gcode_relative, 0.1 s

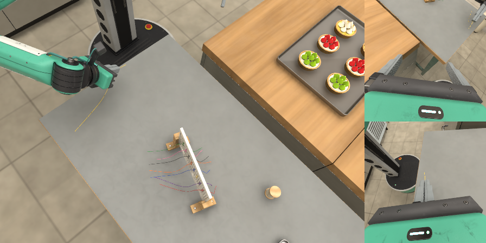R 418 -372 74, -13 71 -69, 99 17 -1, 1. L 451 26 135, 39 -65 -65, -84 -55 4, 110. Camera 883 -610 828, -22 32 -92, 72 70 7

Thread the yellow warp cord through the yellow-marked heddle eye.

T1 G91 G1 X5.6 Y-2.7 Z1.2 A0.3 B-0.4 C-1.0 S5.0
